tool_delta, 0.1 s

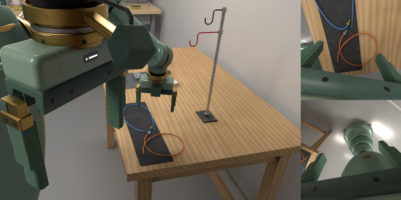R -70 191 237, 0 100 0, -52 0 -85, 110. L 38 492 824, 1 99 14, 99 1 -11, 110. Base. Camera 635, 2 49 87, 100 -4 0

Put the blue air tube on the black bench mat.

done
